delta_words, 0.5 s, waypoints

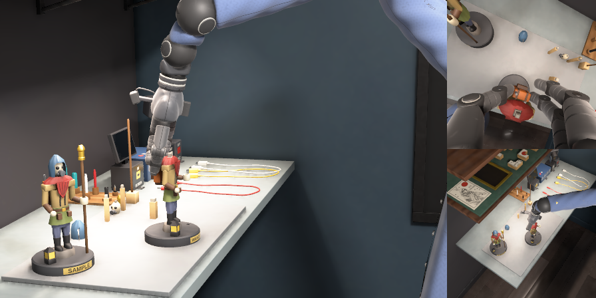R -160 356 1608, -24 97 11, -3 -12 99, 32, tips 0 -25 176, 15 34 178, -15 25 181. Base. Camera 548, 0 20 98, 100 2 0

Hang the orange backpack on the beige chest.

R right 0 open 10t500495500i500504500m500506500 B500500500
